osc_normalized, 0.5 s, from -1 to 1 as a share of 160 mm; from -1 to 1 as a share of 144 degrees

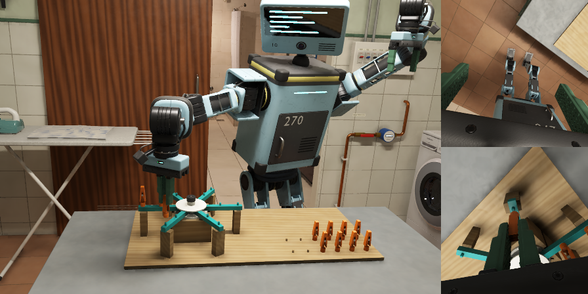R 424 -728 1040, 0 0 -100, -79 -61 0, 11. L 404 154 1373, 0 0 -100, 0 -100 0, 110. Base. Camera 1293 -1052 1445, -84 47 -27, 47 88 4

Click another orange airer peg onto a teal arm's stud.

[0.017, -0.013, -0.079, 0.000, 0.000, 0.008, 1.00, 0.000, 0.000, 0.000, 0.000, 0.000, 0.000, -1.00, 0.000, 0.000, 0.000]
